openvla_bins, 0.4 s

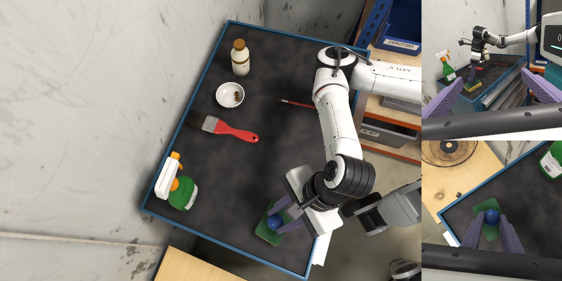R 158 186 693, -25 50 83, -39 -84 38, 33. L 371 360 415, -28 -80 53, 94 -33 1, 128. Camera 798, -14 -36 -92

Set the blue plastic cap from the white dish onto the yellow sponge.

129 131 137 128 128 128 60 128 128 128 128 128 128 255
